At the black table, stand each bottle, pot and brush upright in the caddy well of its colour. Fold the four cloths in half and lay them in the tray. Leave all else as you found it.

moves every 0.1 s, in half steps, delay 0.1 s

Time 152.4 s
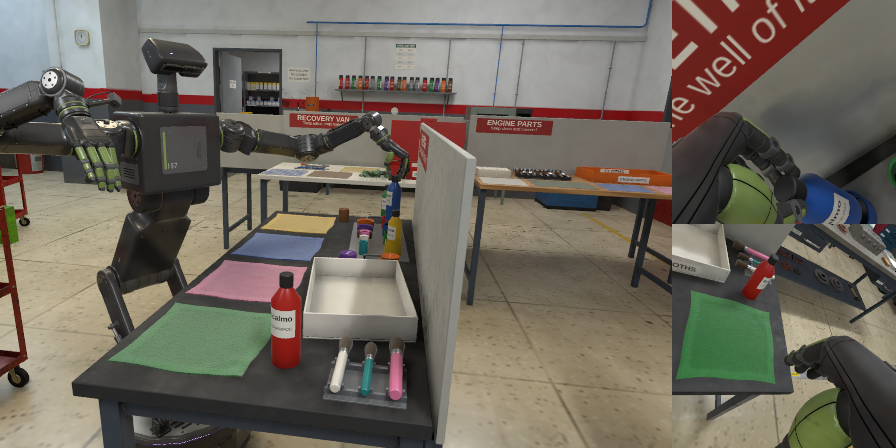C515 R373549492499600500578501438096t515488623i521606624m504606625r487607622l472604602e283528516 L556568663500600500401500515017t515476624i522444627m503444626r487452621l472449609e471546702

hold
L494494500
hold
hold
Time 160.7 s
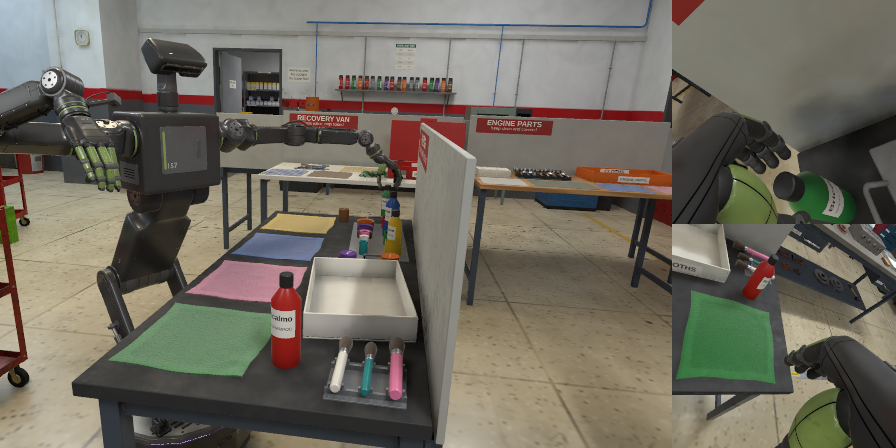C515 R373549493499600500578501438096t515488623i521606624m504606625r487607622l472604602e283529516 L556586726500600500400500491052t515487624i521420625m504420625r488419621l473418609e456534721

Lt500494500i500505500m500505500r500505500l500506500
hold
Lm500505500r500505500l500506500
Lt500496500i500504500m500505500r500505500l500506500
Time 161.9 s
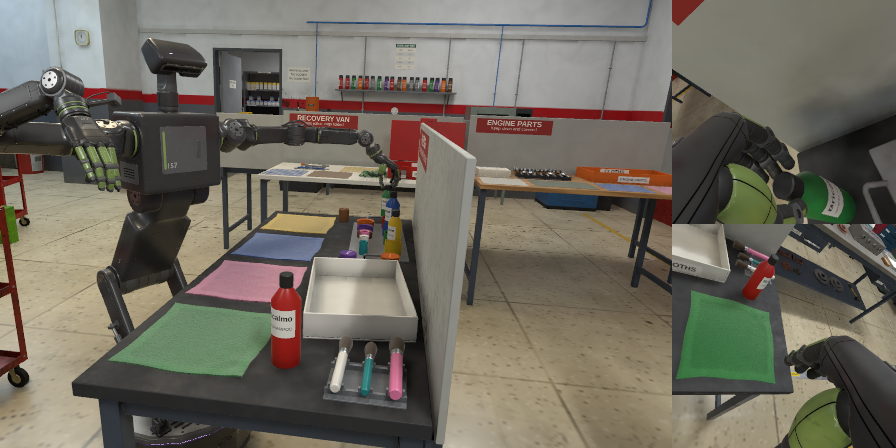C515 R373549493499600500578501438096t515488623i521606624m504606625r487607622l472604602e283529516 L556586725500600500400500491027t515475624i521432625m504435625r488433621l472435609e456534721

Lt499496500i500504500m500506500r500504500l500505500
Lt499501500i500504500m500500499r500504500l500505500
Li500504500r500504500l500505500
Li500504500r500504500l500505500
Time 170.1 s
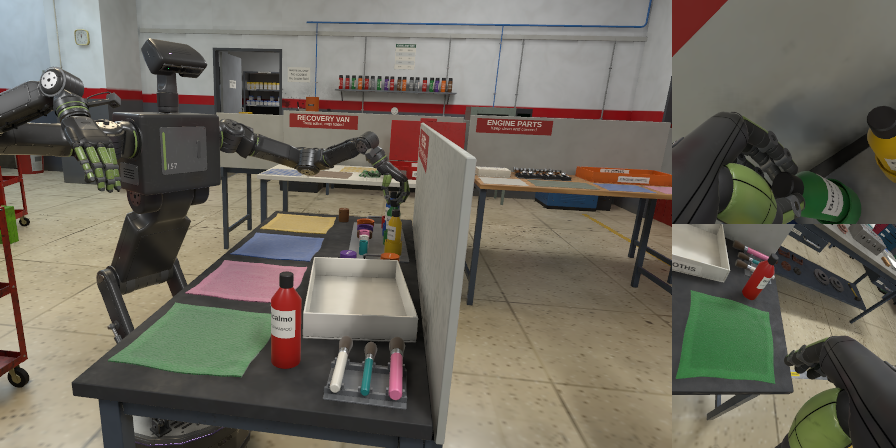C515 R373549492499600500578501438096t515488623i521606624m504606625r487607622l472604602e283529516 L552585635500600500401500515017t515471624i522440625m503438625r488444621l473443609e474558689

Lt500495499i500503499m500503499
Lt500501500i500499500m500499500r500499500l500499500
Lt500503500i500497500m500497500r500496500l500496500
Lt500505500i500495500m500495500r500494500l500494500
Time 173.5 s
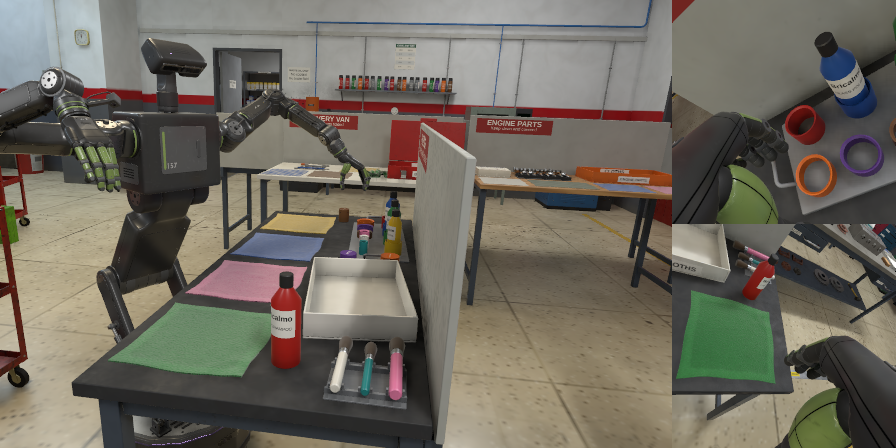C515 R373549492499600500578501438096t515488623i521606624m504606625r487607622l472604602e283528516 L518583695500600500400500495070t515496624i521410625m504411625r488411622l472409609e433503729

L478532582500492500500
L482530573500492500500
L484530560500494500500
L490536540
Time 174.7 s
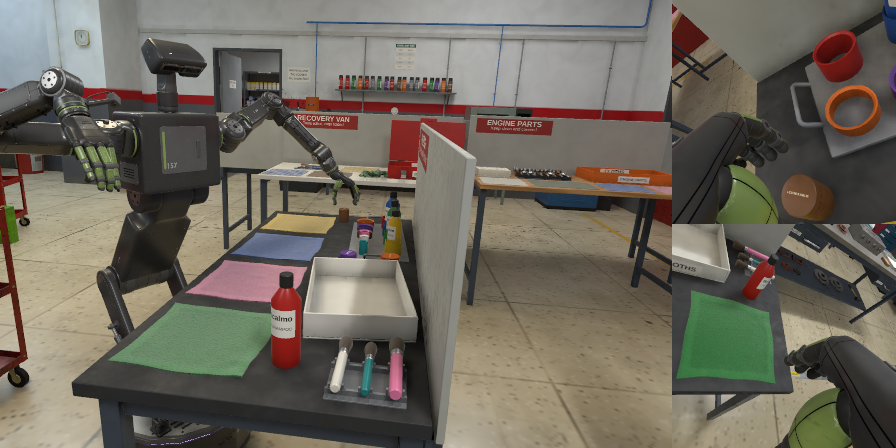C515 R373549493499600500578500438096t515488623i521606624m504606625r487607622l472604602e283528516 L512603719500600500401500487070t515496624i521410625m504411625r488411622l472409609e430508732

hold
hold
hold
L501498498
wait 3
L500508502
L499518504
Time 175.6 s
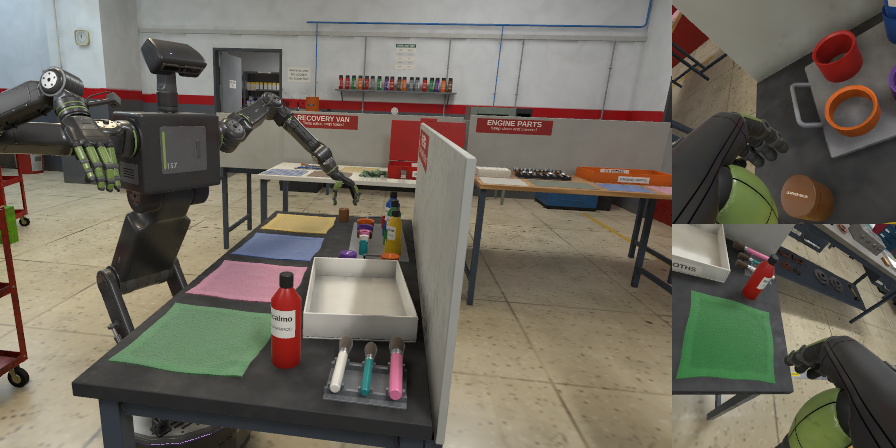C515 R373549493499600500578500438096t515488623i521606624m504606625r487607622l472604602e283528516 L512603719500600500401500487070t515496624i521410625m504411625r488411622l472409609e430508732

L499524504
L499526504
L499528502
L500526500
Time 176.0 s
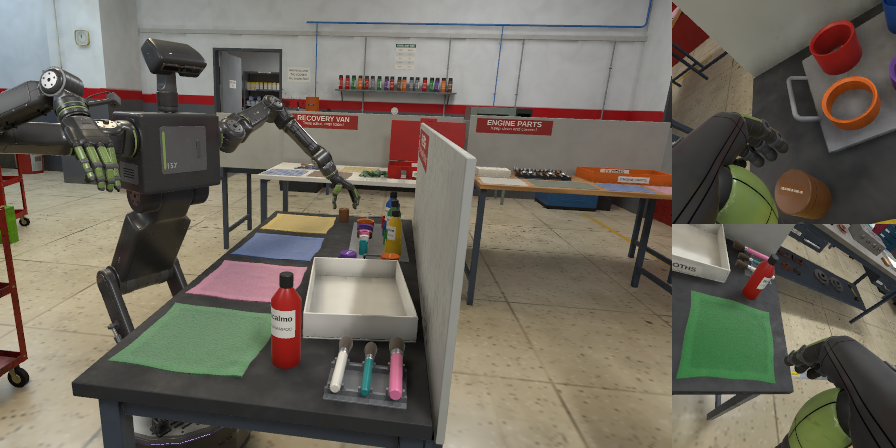C515 R373549493499600500578500438096t515488623i521606624m504606625r487607622l472604602e283528516 L512608720500600500401500487070t515496624i521410625m504411625r488411622l472409609e431511733

L500522500
L500516500
L500508498
hold
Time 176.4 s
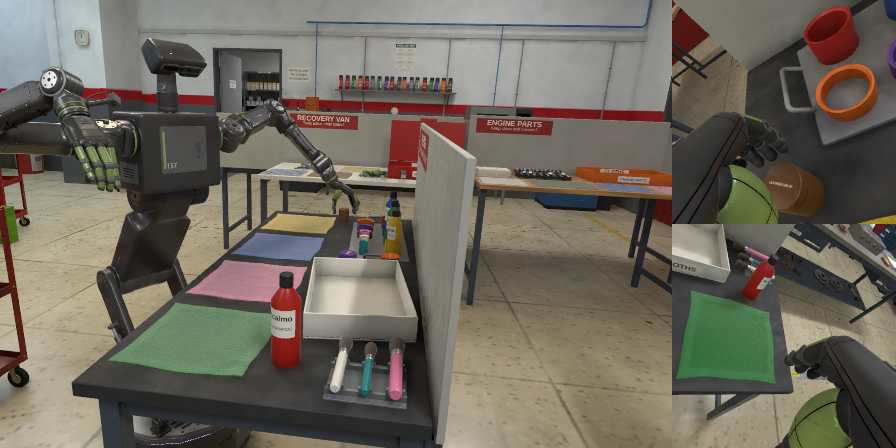C515 R373549493499600500578500438096t515488623i521606624m504606625r487607622l472604602e283528516 L512614720500600500401500487070t515496624i521410625m504411625r488411622l472409609e432515734

hold
Lt500495500i500505500m500505500r500505500l500505501
Ll500505501
Lt500495500i500505500m500505500r500505500l500504500
Lt500496500i500505500m500505500r500505500l500499499
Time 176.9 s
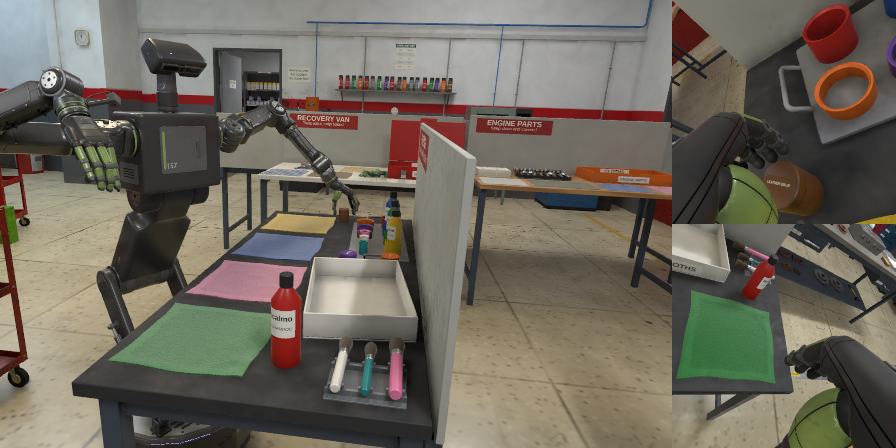C515 R373549493499600500578500438096t515488623i521606624m504606625r487607622l472604602e283528516 L512614720500600500401500487063t515492624i521414625m504414625r488414622l473415610e433515734

Lt500496500i500505500m500505500r500505500l499497498
Lt500496500i500505500m500505500r500505500l499497498
Lt500496500i500505500m500505500r500505500l499492498
Lt500496500i500505500m500505500r500505500
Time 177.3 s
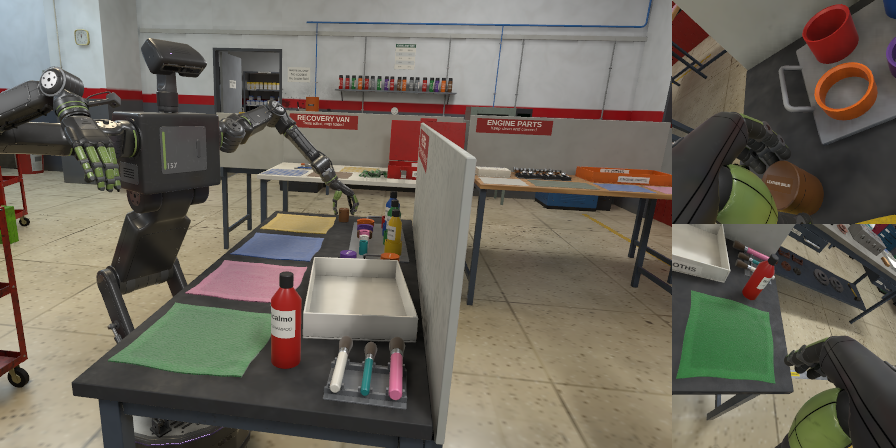C515 R373549493499600500578500438096t515488623i521606624m504606625r487607622l472604602e283528516 L512614720500600500401500487053t515488624i521420625m504420625r488420622l473417611e432515734

Lt500496500i500505500m500505500r500505500
Lt500496500i500505500m500505500r500505500
Lt500496500i500505500m500505500r500505500
Lt500496500i500505500m500505500r500505500
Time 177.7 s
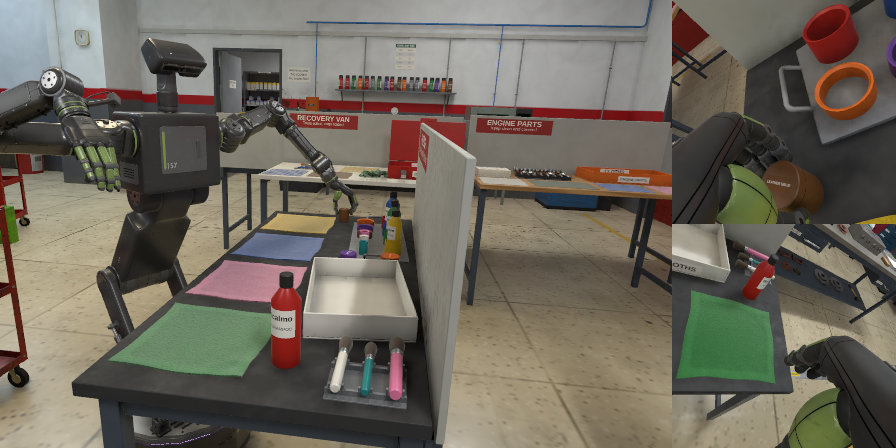C515 R373549493499600500578500438096t515488623i521606624m504606625r487607622l472604602e283528516 L512614720500600500401500487043t515484624i521426625m504426625r488426622l472410609e432515734

Lt500501500i500505500m500501500r500505500
Lt500496499i500502499m500501499r500504500
Lt501488498i500504499m500502499
Lt501481496i500506498m500504498l500501500
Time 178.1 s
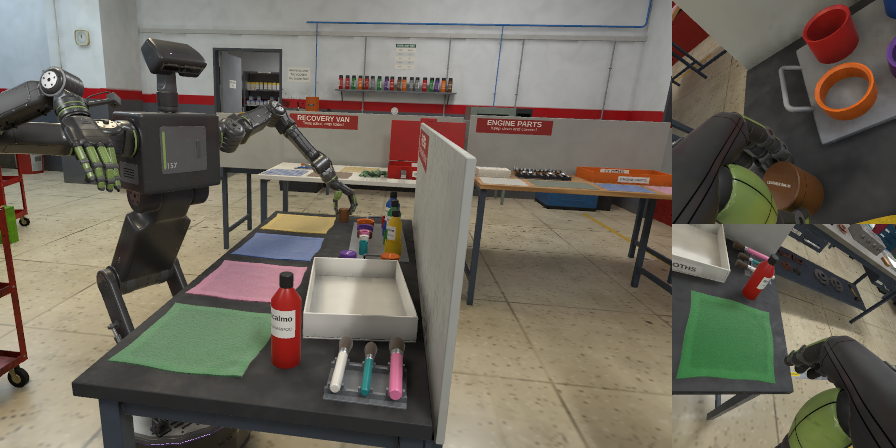C515 R373549493499600500578500438096t515488623i521606624m504606625r487607622l472604602e283528516 L512614720500600500401500487040t515484625i521429626m504428625r488432622l472410609e432515734

Li499508499
Li499509498m500506499r500501500
Lt501485497i499510498l500502500
Lm500507499
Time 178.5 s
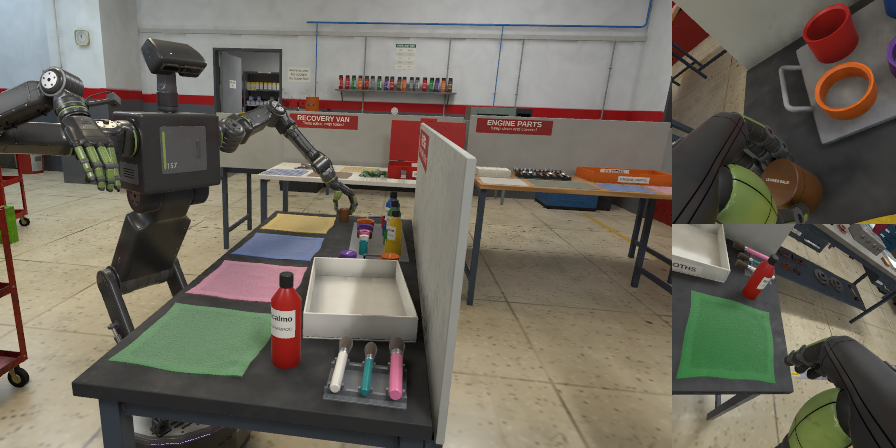C515 R373549493499600500578500438096t515488623i521606624m504606625r487607622l472604602e283528516 L512614720500600500401500487037t515480624i521428625m504427625r488433622l473411609e432515734

hold
L500496500
L500486500t500485497l500501500
L500474498
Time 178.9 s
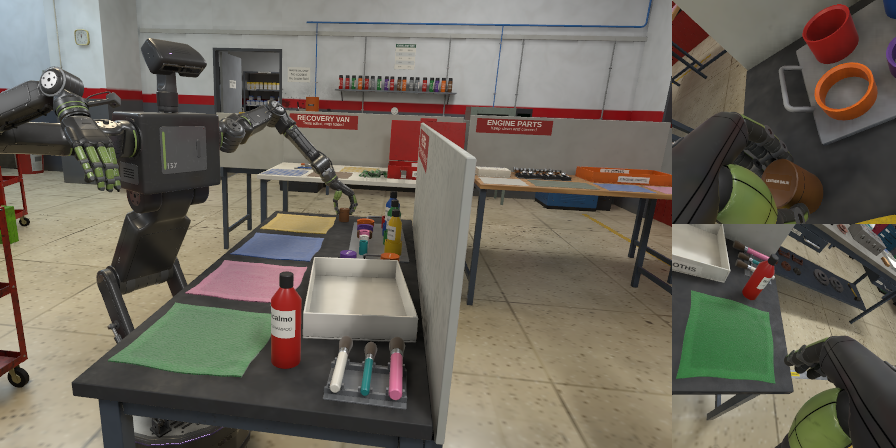C515 R373549493499600500578500438096t515488623i521606624m504606625r487607622l472604602e283528516 L512614720500600500401500487037t516480624i521428625m503428626r488434622l473413609e432515734

L500462498
L501450496m501507498l500501500
L500446485
L499452473
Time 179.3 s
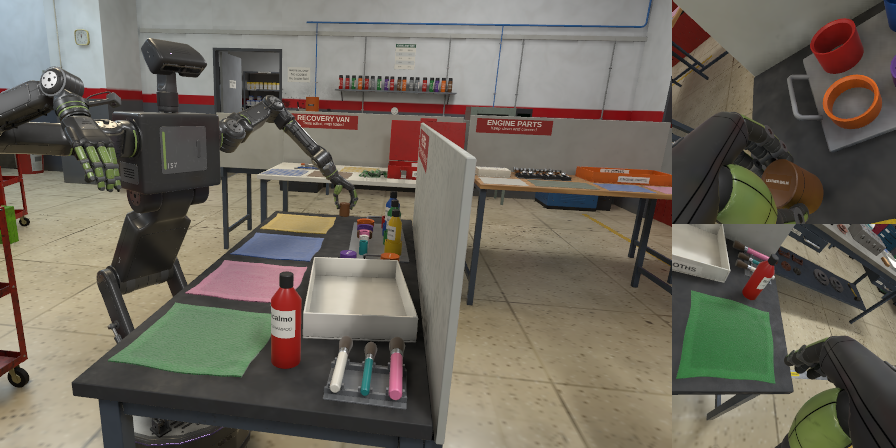C515 R373549493499600500578500438096t515488623i521606624m504606625r487607622l472604602e283528516 L512606720500600500401500487037t515480624i521428625m504428626r488434622l473414609e431509733

L503468454500502500500
L506482434500504500500l500501500
L507494422
L507498422500504500500
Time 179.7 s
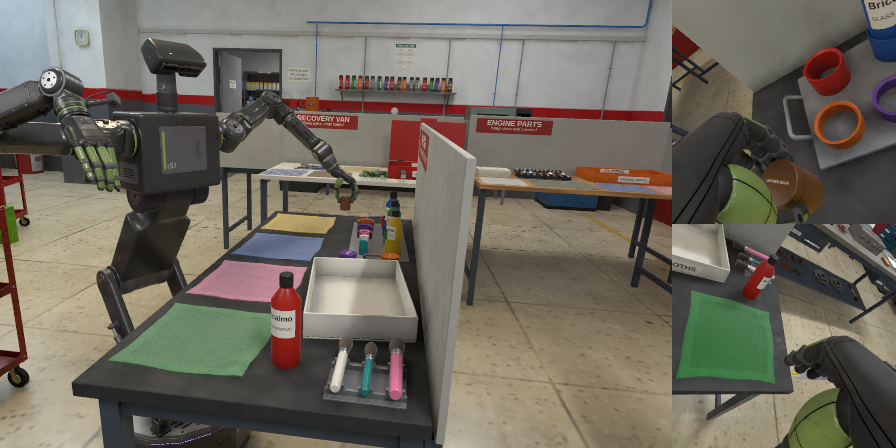C515 R373549493499600500578500438096t515488623i521606624m504606625r487607622l472604602e283528516 L512599710500600500401500488037t515480624i521428625m504428626r488434622l473415609e430507732

L506498420
L506498420500504500500
L506498420500504500500
L507498422500504500500
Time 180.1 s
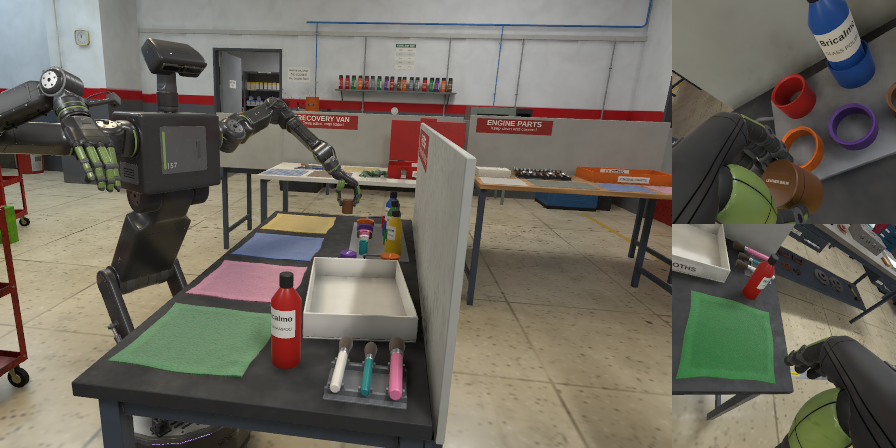C515 R373549493499600500578500438096t515488623i521606624m504606625r487607622l472604602e283528516 L514599693500600500400500491037t515480624i521428625m504428626r488434622l473416609e436513731

L511498423
L517498423498502500500
L524496426500504500500
L530496430
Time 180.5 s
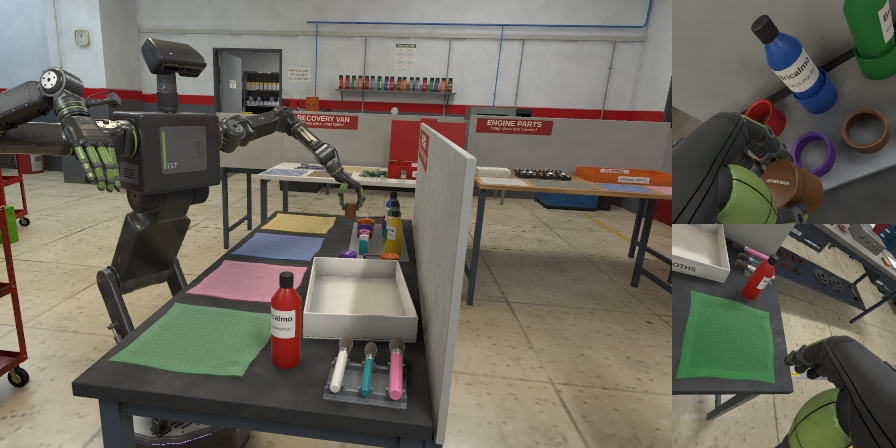C515 R373549492499600500578500438096t515488623i521606624m504606625r487607622l472604602e283528516 L517599676500600500400500493037t515480624i521428625m504428626r488434622l473416609e445522729

L535498435
L536498439
L532498448
L528500456
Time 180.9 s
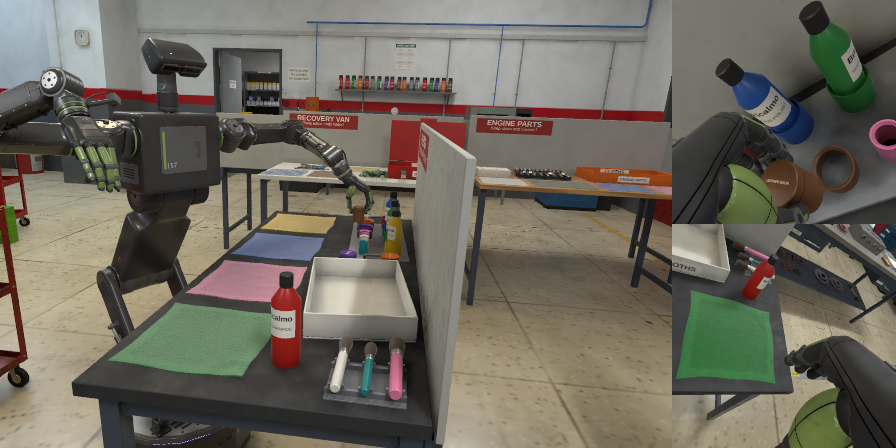C515 R373549492499600500578501438096t515488623i521606624m504606625r487607622l472604602e283528516 L525599660500600500400500494037t515480624i521428625m504428626r488434622l473416609e457537720

L517508471
L509516485
L501518496
L498514500
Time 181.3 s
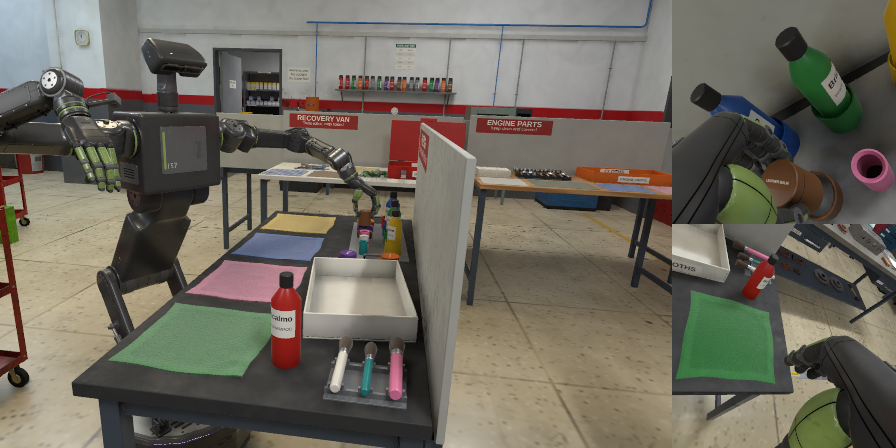C515 R373549492499600500578501438096t515488623i521606624m504606625r487607622l472604602e283528516 L529602655500600500400500494037t515480624i521428625m504428626r488434622l473416609e461541717

L498508500t499485497i500510498l500501500
hold
hold
hold
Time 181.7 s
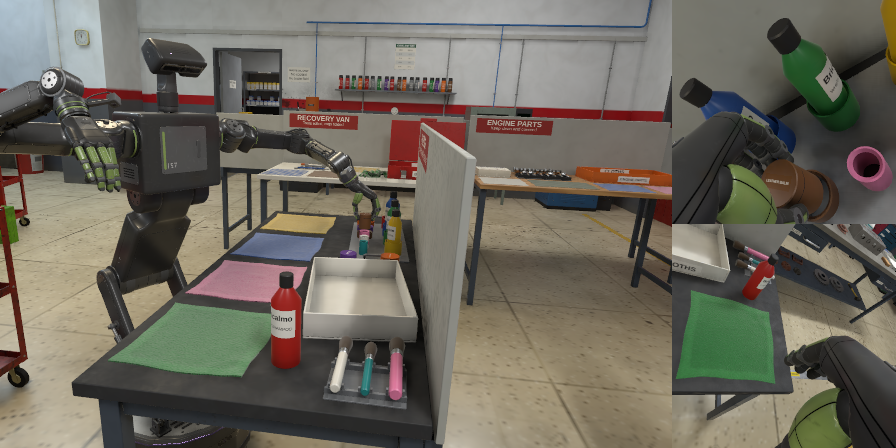C515 R373549492499600500578501438096t515488623i521606624m504606625r487607622l472604602e283528516 L529604655500600500400500494037t515480624i521428625m504428626r488434622l473417609e461542716

hold
L499496502
hold
hold
hold
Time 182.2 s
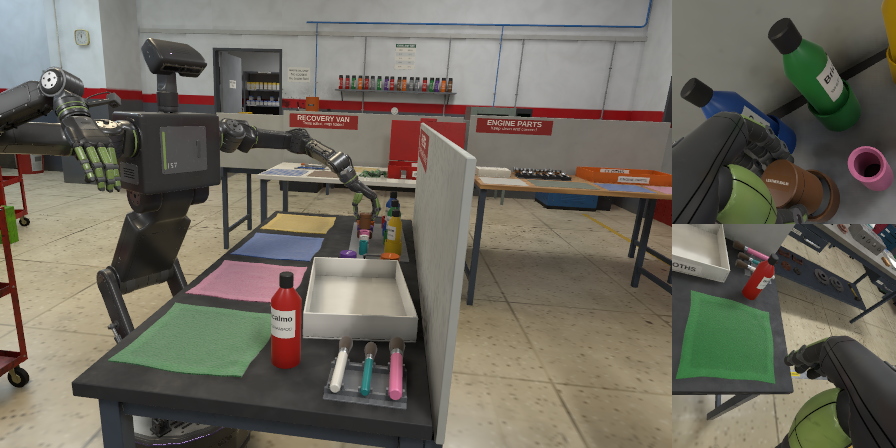C515 R373549492499600500578501438096t515488623i521606624m504606625r487607622l472604602e283528516 L529604655500600500400500494037t514480624i521429625m504428626r488434622l473417609e461541716

L499504502
L500510502t501485497m500508497l500501500
L500514502
L500514500
L500514500
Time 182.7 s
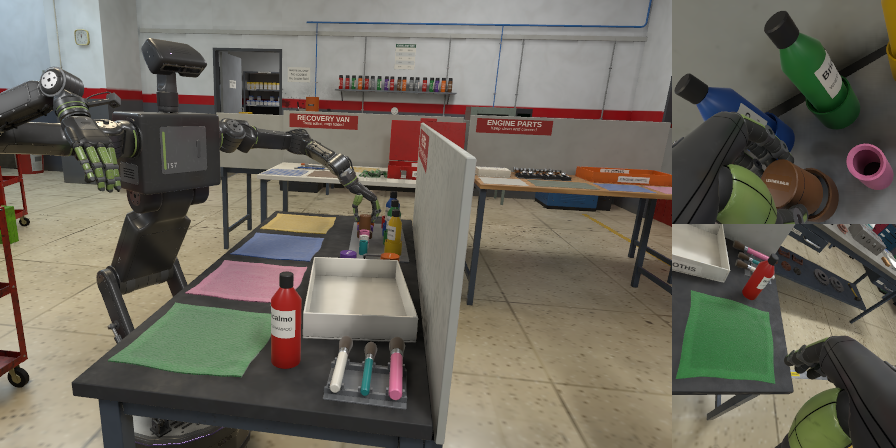C515 R373549492499600500578501438096t515488623i521606624m504606625r487607622l472604602e283528516 L529606655500600500400500494037t514480624i521429625m504428625r488434622l473418609e461542716

L498516500
L498516500
L498514500
L498512500
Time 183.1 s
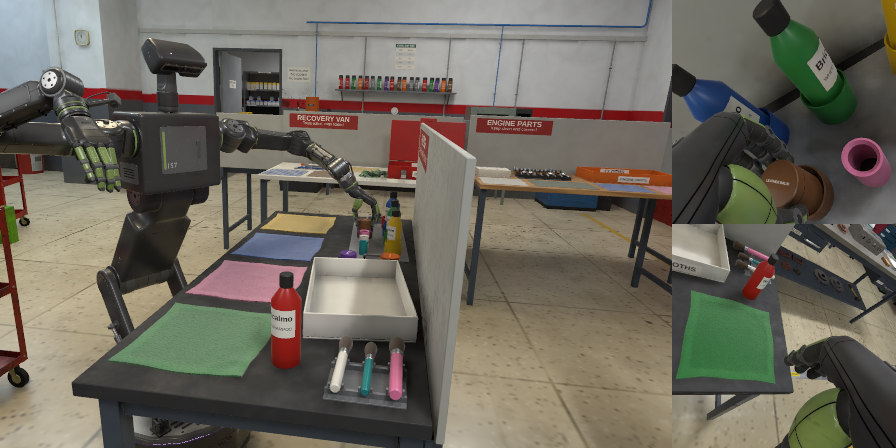C515 R373549492499600500578501438096t515488623i521606624m504606625r487607622l472604602e283528516 L529610655500600500400500494037t515480624i521429625m504428625r488434622l473418609e461543716

L498510500
hold
L500500500
hold
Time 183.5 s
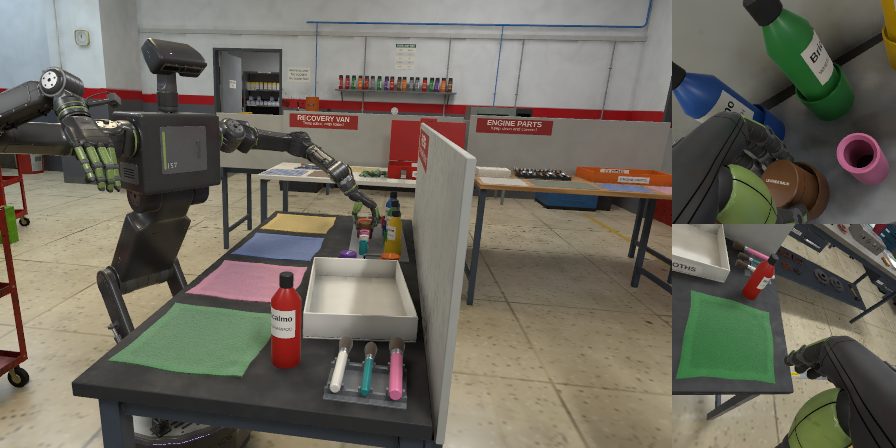C515 R373549492499600500578501438096t515488623i521606624m504606625r487607622l472604602e283528516 L529612655500600500400500494037t515480624i521429625m504428625r488434622l473418609e461544715

L498498500t502484498m501507498l500501500
Lt501488498i499507498m501505498
Lt500496500i500502500m500502500
Lt499501500i500499500m500499500r500499500l500498500
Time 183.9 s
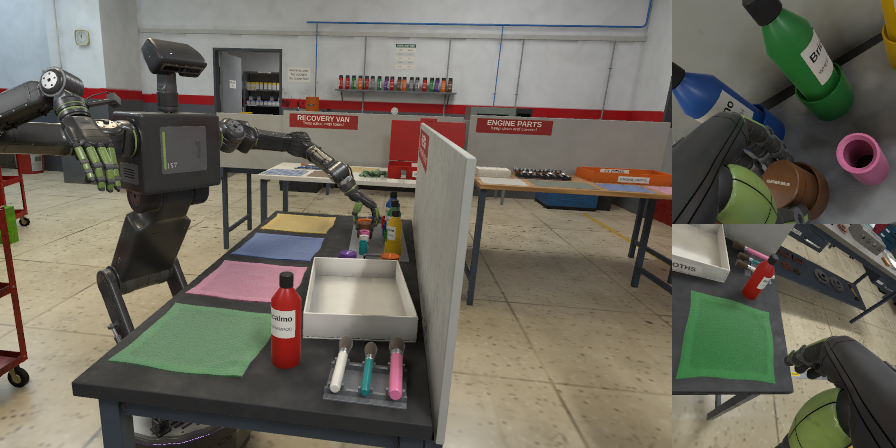C515 R373549492499600500578501438096t515488623i521606624m504606625r487607622l472604602e283528516 L529613655500600500400500494037t515481624i521429625m504428625r488434622l473419609e461544715

Lt499503499i500497500m499497500r500496500l500496500
Lt500505500i500495500m500495500r500494500l500495500
Lt500510500i500488500m500488500r500485500l500493500
Lt500506500i500490500m500491500r500486500l500498500
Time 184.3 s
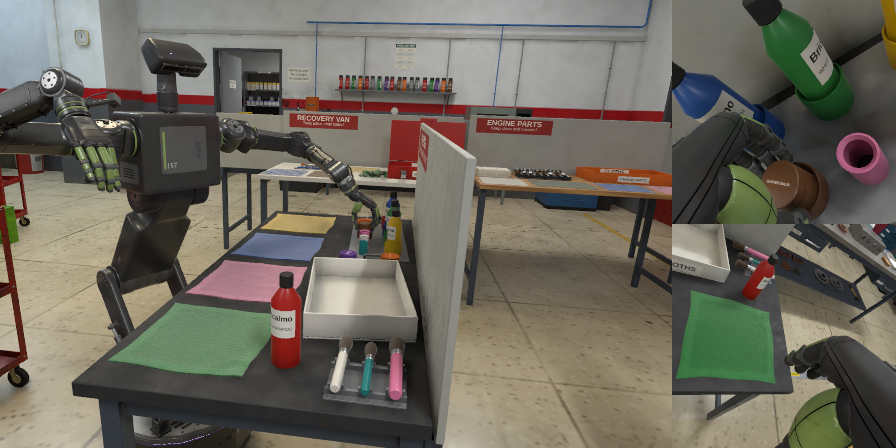C515 R373549492499600500578501438096t515488623i521606624m504606625r487607622l472604602e283528516 L529612655500600500400500494046t515485624i521425625m504424625r488429622l472414609e461544715

Li500494500m500494500l500502500
Ll500503500
hold
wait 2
L498486500
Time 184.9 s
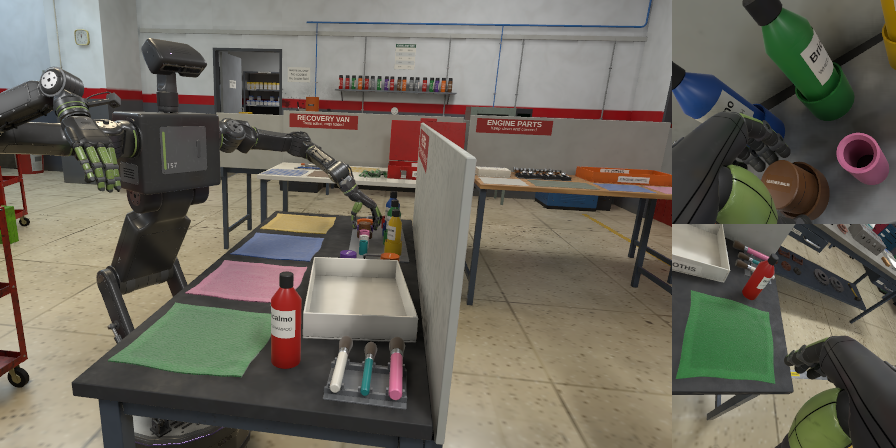C515 R373549492499600500578501438096t515488623i521606624m504606625r487607622l472604602e283528516 L529612655500600500400500494058t514490624i521417625m504417625r488416622l472414609e461544715

L498474500
L498458500
L498450499
L495446489500502500500
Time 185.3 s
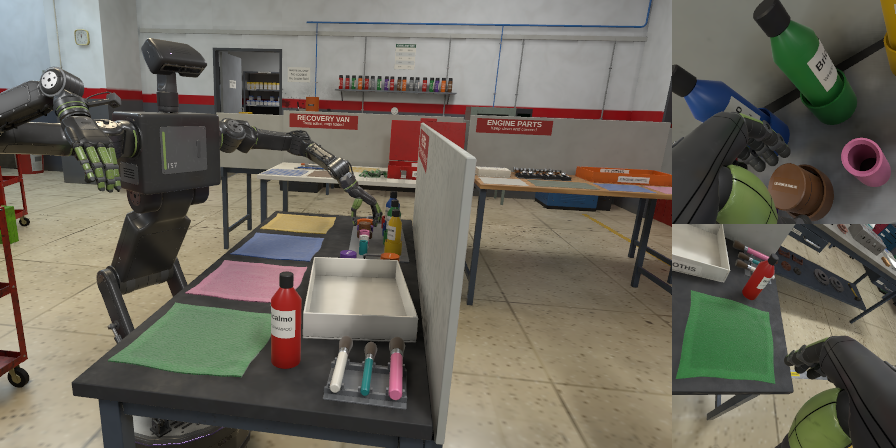C515 R373549492499600500578501438096t515488623i521606624m504606625r487607622l472604602e283528516 L529608655500600500400500494058t514490624i521417625m504417625r488416622l472414609e461543716

L487452474500504500500t501505501i500495500m500494500r500494500l500495500
L476466448500510500500t501508501i500492500m500492500r500492500l500494499
L469482427500514500500
L466492416500516500500e526522464
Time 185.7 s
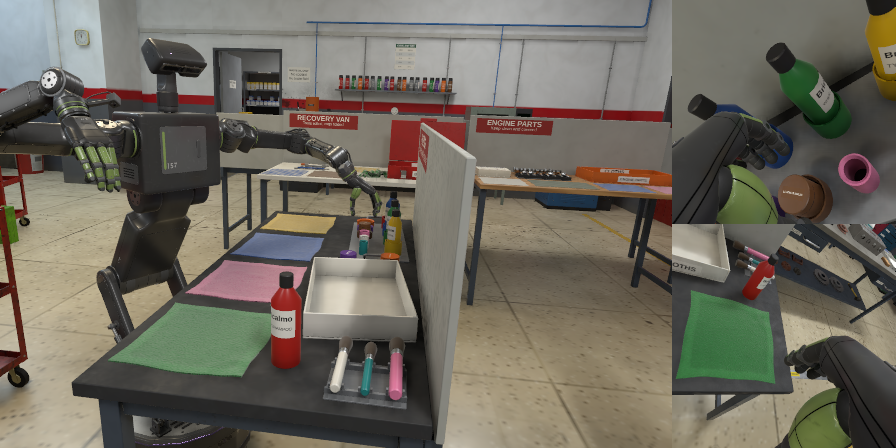C515 R373549492499600500578501438096t515488623i521606624m504606625r487607622l472604602e283528516 L527598649500600500400500498067t515494625i521412626m504412625r488412622l472409609e462542715

L466494416500514500500l500498500e528528456
L468492415500514500500e528534449
L467496413500514500500e528530447
L472496414500514500500e528528439
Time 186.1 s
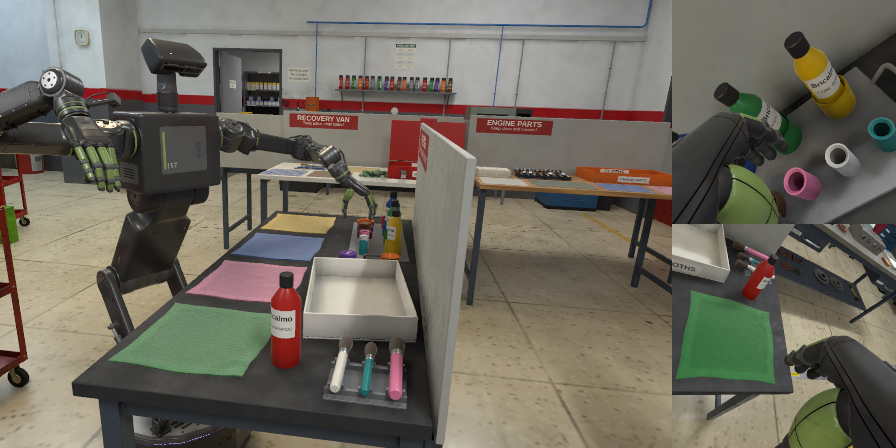C515 R373549492499600500578501438096t515488623i521606624m504606625r487607622l472604602e283529516 L520597631500600500400500509074t515498625i521409625m504409625r488409622l472407608e468549705

L475496411500514500500
L481498412500512500500
L485498409498512500500
L485500411498512500500
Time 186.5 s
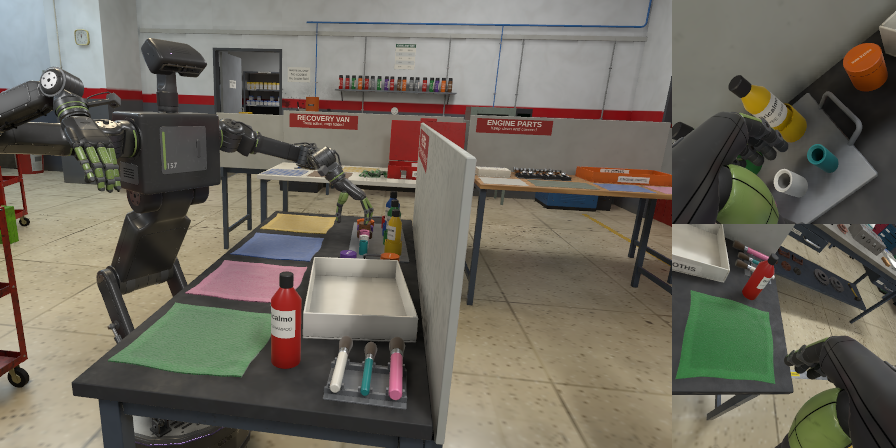C515 R373549492499600500578501438096t515488623i521606624m504606625r487607622l472604602e283528516 L515597611500600501402500519074t515498625i521409625m504409625r488409622l472409608e474555691

L488500412500512498500
L488500412500512498500
L488500414500510500500e509506423
L488500422500510500500
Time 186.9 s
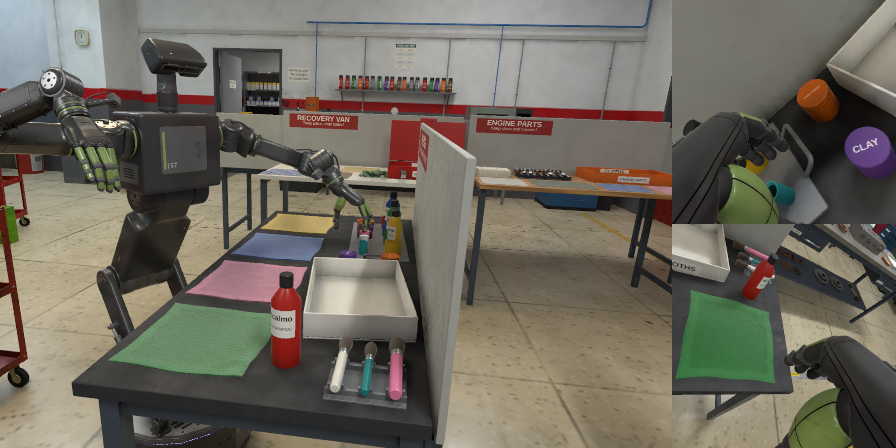C515 R373549492499600500578501438096t515488623i521606624m504606625r487607622l472604602e283528516 L513597591500600500404500527074t515498625i521409625m504409625r488409622l472409608e477559674

L491498432498508499500
L492502446498506499500
L496508460500506500500
L498516478
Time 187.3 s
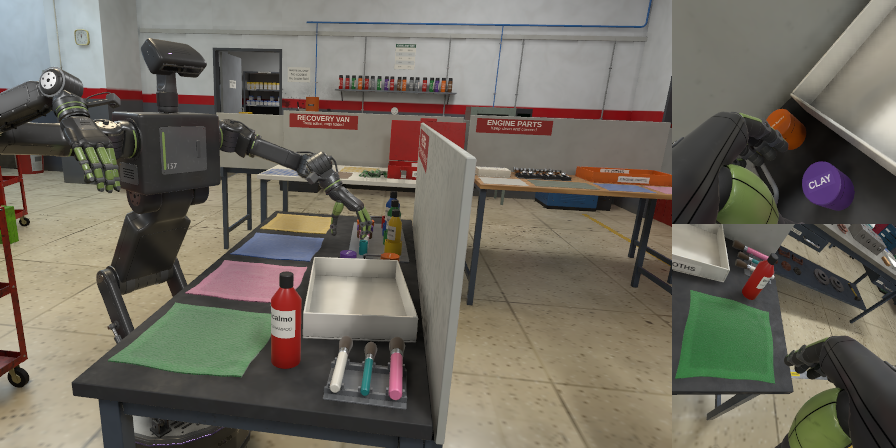C515 R373549492499600500578501438096t515488623i521606624m504606625r487607622l472604602e283529516 L511598576500600500406500533074t515498625i521409625m504409625r488409622l472409608e478560660

L498522492
L498522500
L500516502
L500510502
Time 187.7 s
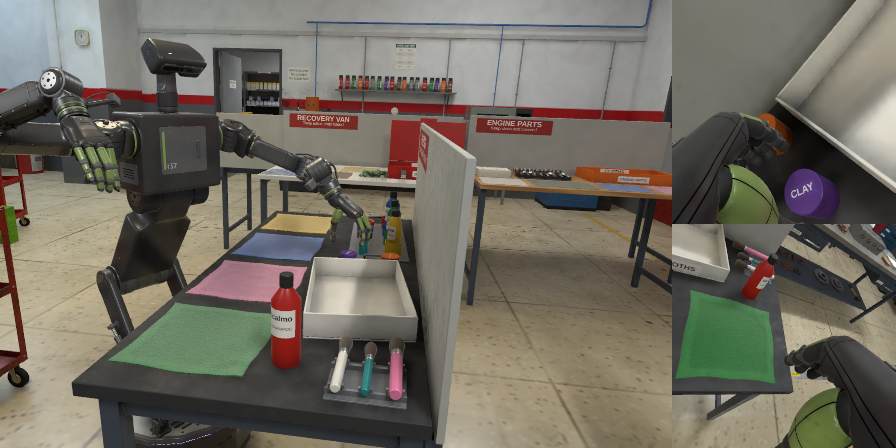C515 R373549492499600500578501438096t515488623i521606624m504606625r487607622l472604602e283529516 L510602572500600501406500535074t515498625i521409625m504409625r488409622l472409608e477562657

hold
L499498504
hold
hold
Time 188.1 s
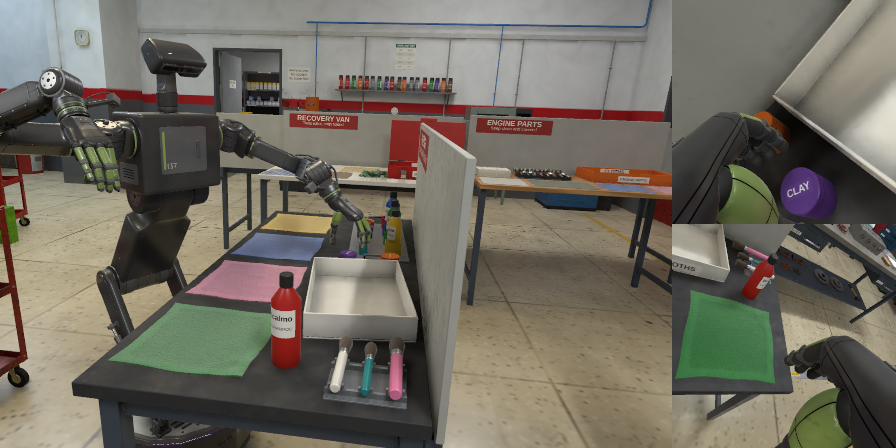C515 R373549492499600500578501438096t515488623i521606624m504606625r487607622l472604602e283529516 L510604572500600501406500535074t515498625i521409625m504409625r488409622l472409608e477563657

L500508502
L502518501
L502524501
L502526501
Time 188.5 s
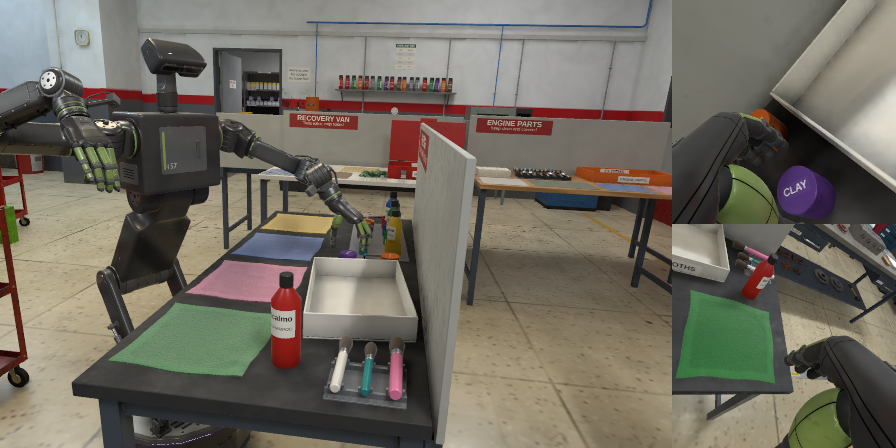C515 R373549492499600500578501438096t515488623i521606624m504606625r487607622l472604602e283529516 L511606572500600501406500535074t515498625i521409625m504409625r488409622l472409608e476564657

L500526502
L499526502
L499520502
L499516502
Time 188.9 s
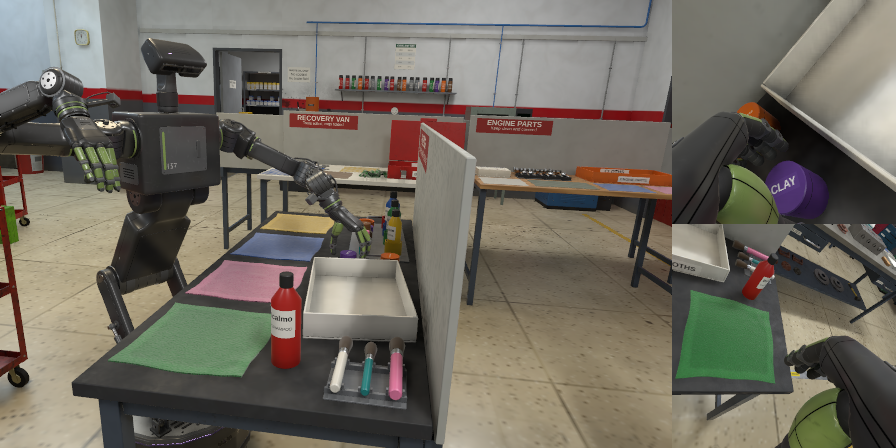C515 R373549492499600500578501438096t515488623i521606624m504606625r487607622l472604602e283529516 L511612572500600501406500535074t515498625i521409625m504409625r488409622l472409608e475566657

L500508502
hold
hold
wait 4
L501498504
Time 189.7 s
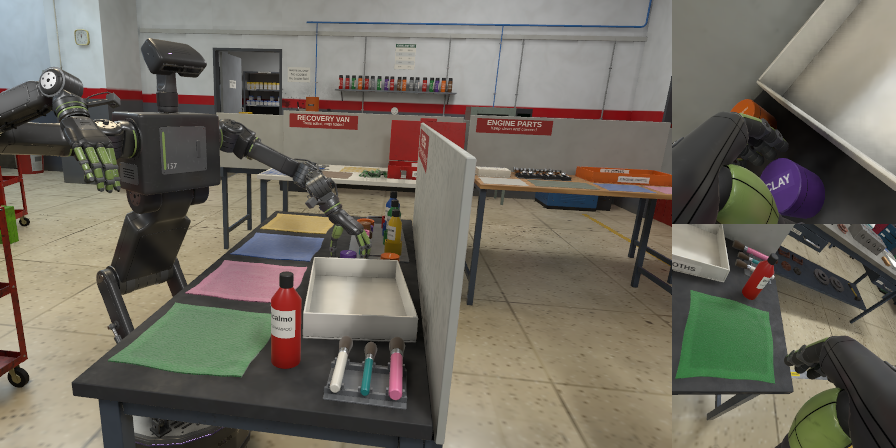C515 R373549492499600500578501438096t515488623i521606624m504606625r487607622l472604602e283529516 L511614572500600501406500535074t515498625i521409625m504409625r488409622l472409608e475567657

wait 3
Lt500497500i500505500m500505500r500505500l500506501
Ll500506501
Lm500505500r500505500l500504500
Lt500497500i500505500m500505500r500505500l499499499
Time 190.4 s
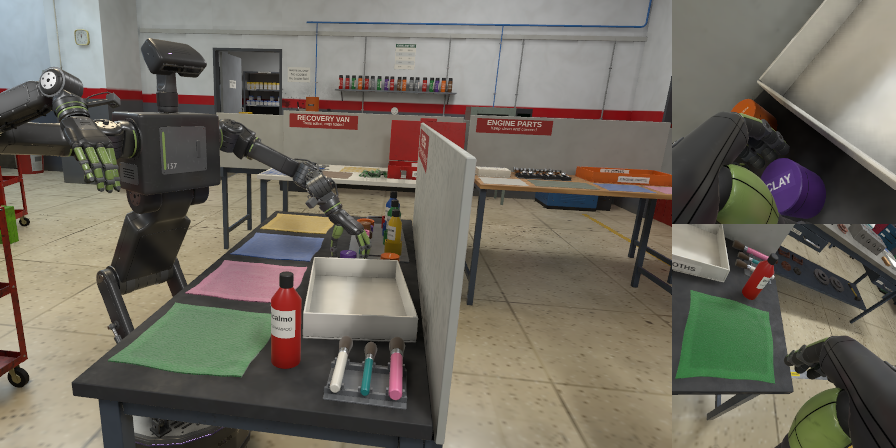C515 R373549492499600500578501438096t515488623i521606624m504606625r487607622l472604602e283529516 L511614572500600501406500535068t515496625i521413625m504413625r488413622l473417611e475567657

Li500505500m500505500r500505500l499497498
Lt500497500i500505500m500505500r500505500l499493498
Lt500497500i500505500m500505500r500505500l499492498
Li500505500m500505500r500505500
